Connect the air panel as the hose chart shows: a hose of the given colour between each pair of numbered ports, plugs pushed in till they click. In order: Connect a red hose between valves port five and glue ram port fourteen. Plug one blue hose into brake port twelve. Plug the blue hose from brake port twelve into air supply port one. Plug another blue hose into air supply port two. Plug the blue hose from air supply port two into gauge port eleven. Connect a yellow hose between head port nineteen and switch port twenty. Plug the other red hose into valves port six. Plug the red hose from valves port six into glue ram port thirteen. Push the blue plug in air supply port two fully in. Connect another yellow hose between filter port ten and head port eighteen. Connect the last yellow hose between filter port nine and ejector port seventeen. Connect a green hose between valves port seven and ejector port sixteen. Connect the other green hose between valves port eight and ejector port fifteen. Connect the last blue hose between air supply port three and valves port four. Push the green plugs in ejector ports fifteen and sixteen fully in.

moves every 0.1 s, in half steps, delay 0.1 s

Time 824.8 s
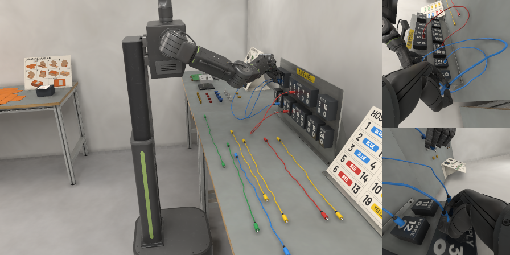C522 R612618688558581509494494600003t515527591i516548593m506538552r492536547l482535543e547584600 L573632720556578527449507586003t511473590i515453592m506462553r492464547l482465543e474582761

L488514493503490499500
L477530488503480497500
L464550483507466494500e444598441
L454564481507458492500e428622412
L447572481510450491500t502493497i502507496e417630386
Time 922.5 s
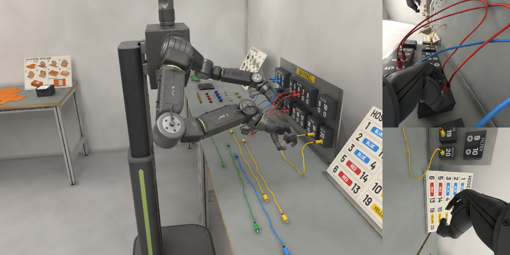C522 R580628504537568436590493544013t514522591i514557592m506537562r492534556l482533551e478598485 L612648662564577501491506599003t514473591i516452592m505462553r492464547l482465543e513597694

hold
L502498501
L504496502
L508496501
L510496502
L512498503
L511498505
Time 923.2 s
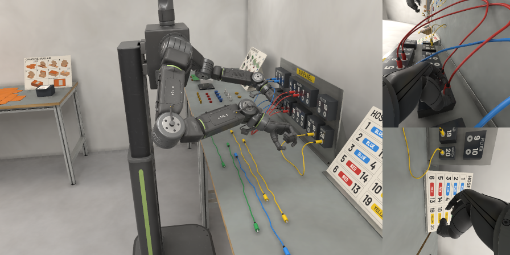C522 R580628504537568436590493544013t514522591i514557592m506537562r492534556l482533551e478598485 L613648662564577501492506599003t514472591i516452593m505462553r492464547l482465543e514597693

L513498505
L515498506
L517498507
L517498505
hold
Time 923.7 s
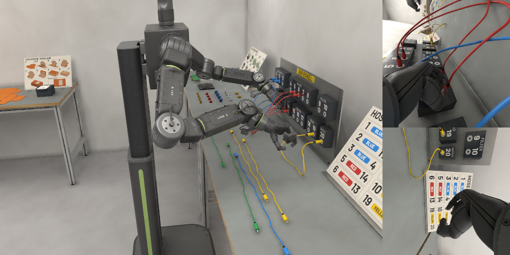C522 R579628503537568436590493544013t514522591i514557592m506537562r492534556l482533551e478598485 L614648662564577501492506600003t514472591i516452593m505462553r492464547l482465543e516597692

L513498505
L509500504498500499500
L501500503
L496500500
hold
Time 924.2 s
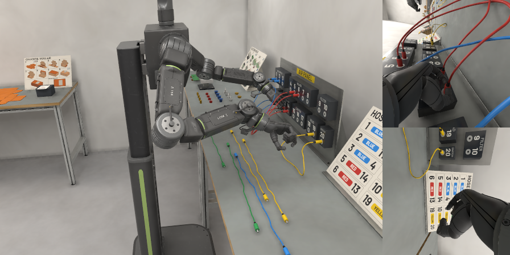C522 R579628503537568436590493544013t514522591i514557592m506537562r492534556l482533551e478598485 L614648662564577500492506599003t515472591i516452593m505462553r492464547l482465543e516597692

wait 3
Lt502482490i504519485m500500499
Lt501487493i503515489r499499499l500499499
Lt500493497i501509495r500500499
Lt500499500i500501500m500500501r500501500l500501500
L497498501t501501500i501499500m500500501r500500501l500501501
Lt501502500i501498500r500500501
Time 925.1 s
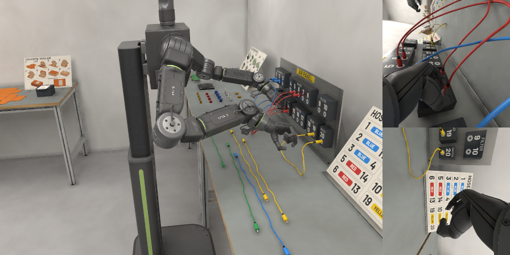C522 R580628504537568436590493544013t514522591i514557592m506537562r492534556l482533551e478598485 L614648662564577500492506599003t514473591i515452593m505462552r492464546l482465542e515597692

Lt500502500i500498500
Lt500503500i500497500
Lt500507500i499491499m500501503r500501502l501501502
Lt500504500i499493499m500500505r500502503l500501503
Lm500500505r500502506
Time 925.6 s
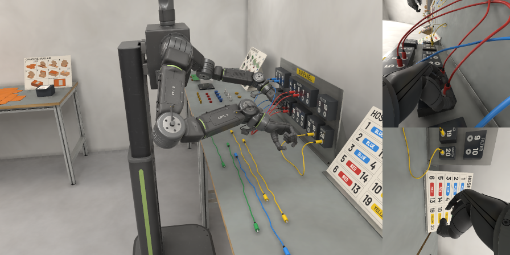C522 R580628504537568436590493544013t514522591i514557592m506537562r492534556l482533551e478598485 L614648662564577500492506599012t514478591i515445593m505463555r492465548l482466544e515597693

Li499499499m500500505l500501505
L496494500m500501504
L487486501m500501503r500500502
L472476504m500500502
L452466513r500500502
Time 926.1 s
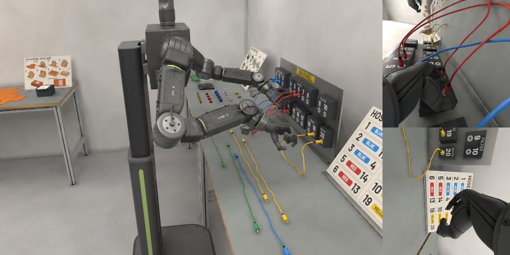C522 R580628504537568436590493544013t514522591i514557592m506537562r492534556l482533551e478598485 L613647662564577500492506599014t514479591i514442591m505464561r492466554l482467549e514597693

L433464527r500500501
L414468542e423472572
L402474555
L396478565
L397480572
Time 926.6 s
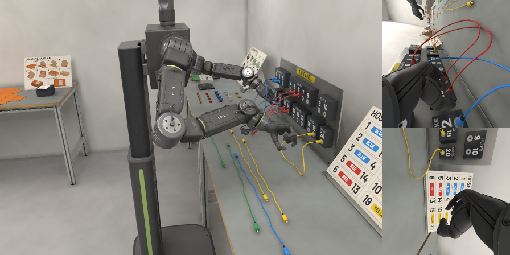C522 R580628504537568436590493544013t514522591i514557592m506537562r492534556l482533551e478598485 L599641669564576501492506599014t514479591i514442591m505463562r492466555l482467550e502593705

L399482578
L401482583
L401484585
L409486580
L426488565
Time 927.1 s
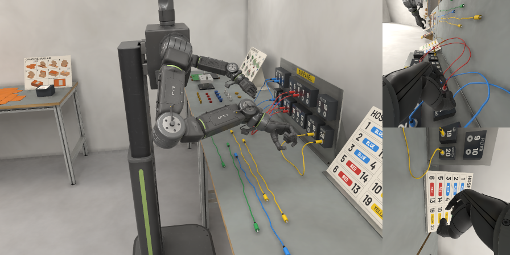C522 R580628504537568436590493544013t514522591i514557592m506537562r492534556l482533551e478598485 L579638684564577500492506599014t514479591i514442591m505463562r492466555l482467550e483583717

L447490545
L467494528
L483496515
L491498507
hold
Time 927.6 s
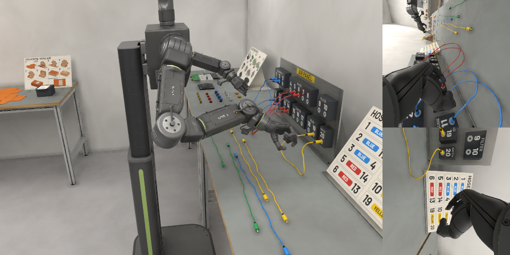C522 R580628504537568436590493544013t514522591i514557592m506537562r492534556l482533551e478598485 L571637692564577500492507599014t514479591i514442591m505463562r492466555l482467550e475576720

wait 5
L499498497
hold
hold
hold
L501480498
L503458497e506466511
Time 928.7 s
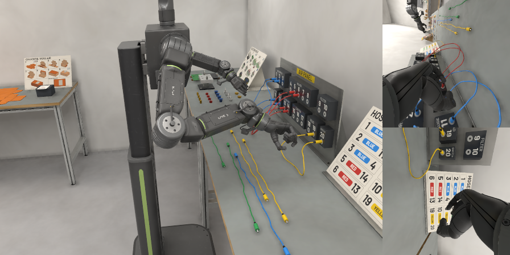C522 R580628504537568436590493544013t514522591i514557592m506537562r492534556l482533551e478598485 L570637692564577500492507599014t514479591i514442591m505463562r492466555l482467550e474576721

L510424497
L514398497501500503500
L517380496
L522376494
L540396492499500502500
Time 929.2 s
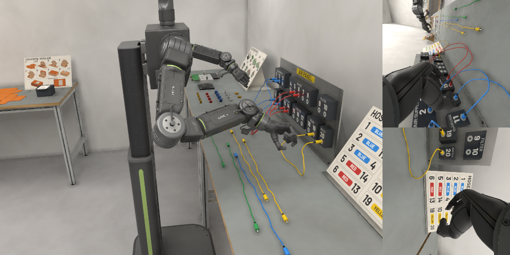C522 R580628504537568436590493544013t514522591i514557592m506537562r492534556l482533551e478598485 L573622692564577500492506599014t514479591i514442591m505463562r492466555l482467550e475566723

L562426491
L587462488
L606488485
L613502483
L611510483
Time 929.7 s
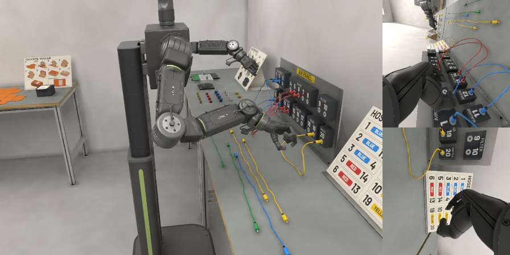C522 R580628504537568436590493544013t514522591i514557592m506537562r492534556l482533551e478598485 L585609690563578500492507599014t514479591i514442591m505463562r492466555l482467550e485573721

L596514481
L578518482
L555516486
L536512491
L521508496
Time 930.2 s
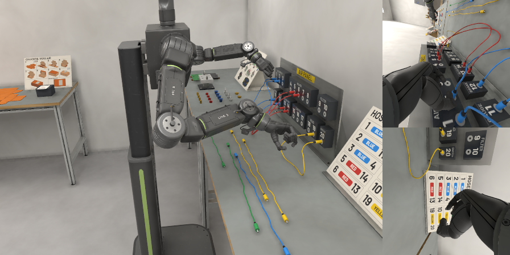C522 R580628504537568436590493544013t514522591i514557592m506537562r492534556l482533551e478598485 L604611687562578500492507599014t514479591i514442591m505463562r492466555l482467550e504582711

L512506498
hold
hold
hold
hold
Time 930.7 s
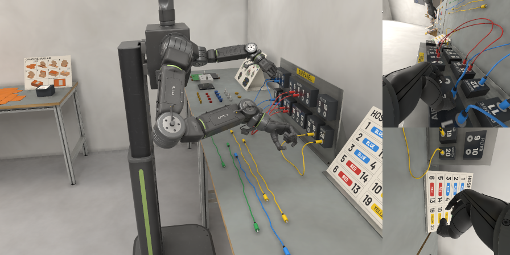C522 R580628504537568436590493544013t514522591i514557592m506537562r492534556l482533551e478598485 L608613687563578500492506599014t514479591i514442591m505463562r492466555l482467550e507583709

L506508502
L516516504
L522524505
L523526503
L519524501
L513518499
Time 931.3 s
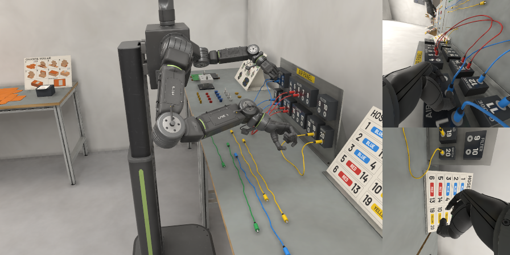C522 R580628504537568436590493544013t514522591i514557592m506537562r492534556l482533551e478598485 L611616687563578500492507599014t514479591i514442591m505463562r492466555l482467550e510584707

L507510499
hold
L500502500l501500501
hold
hold
